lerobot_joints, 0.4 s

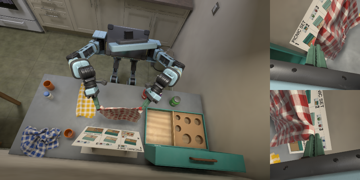R joints 146 24 -66 64 -103 74 -59, 739 -129 351, 73 36 -58, 62 2 78, 2. L joints 154 32 -81 70 -84 63 -42, 715 140 350, 68 -47 -57, -72 -26 -64, 2. Torso joints 225. Base. Camera 973 3 1111, -44 10 -90, -6 99 13
{"right_j1.pos": 146.3, "right_j2.pos": 23.6, "right_j3.pos": -65.7, "right_j4.pos": 64.4, "right_j5.pos": -103.3, "right_j6.pos": 73.5, "right_j7.pos": -58.9, "right_grip.pos": 2, "left_j1.pos": 153.8, "left_j2.pos": 31.9, "left_j3.pos": -81.0, "left_j4.pos": 70.5, "left_j5.pos": -83.6, "left_j6.pos": 63.1, "left_j7.pos": -41.9, "left_grip.pos": 2, "t1.pos": 224.5, "forward.pos": 0.0, "left.pos": 0.0, "turn_left.pos": 0.0}

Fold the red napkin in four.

{"right_j1.pos": 147.7, "right_j2.pos": 17.2, "right_j3.pos": -66.1, "right_j4.pos": 50.4, "right_j5.pos": -101.7, "right_j6.pos": 73.6, "right_j7.pos": -68.8, "right_grip.pos": 1, "left_j1.pos": 153.8, "left_j2.pos": 29.5, "left_j3.pos": -82.4, "left_j4.pos": 67.1, "left_j5.pos": -87.0, "left_j6.pos": 62.5, "left_j7.pos": -51.6, "left_grip.pos": 0, "t1.pos": 224.5, "forward.pos": 0.0, "left.pos": -0.2, "turn_left.pos": 0.0}
